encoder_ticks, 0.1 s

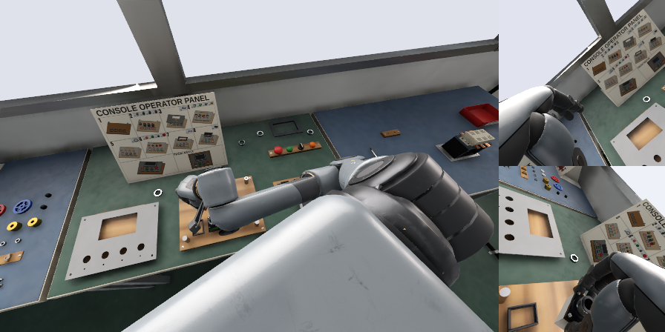R joints 17 42 -65 138 3 -81 53, 370 -13 146, -1 -1 -100, 89 46 -1, 35, tips 17 20 123, 26 71 125, 6 71 124, -14 43 56. L joints -18 76 49 129 98 -86 4, 419 390 430, -1 0 -100, -91 42 1, 96, tips 17 13 122, 29 -106 123, 6 -107 125, -18 -107 121. Torso joints 786. Base. Head -33 57. Camera 108 -38 677, 45 -29 -84, -54 -84 0
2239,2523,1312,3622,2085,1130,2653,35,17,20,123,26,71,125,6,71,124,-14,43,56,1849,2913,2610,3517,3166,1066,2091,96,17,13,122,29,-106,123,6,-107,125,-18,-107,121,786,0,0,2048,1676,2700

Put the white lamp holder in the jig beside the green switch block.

2222,2390,1236,3533,1925,994,2818,20,19,40,119,25,61,123,6,62,121,-13,43,56,1849,2913,2609,3517,3166,1067,2092,96,17,13,122,29,-106,123,6,-107,125,-18,-107,121,787,0,0,2048,1677,2700
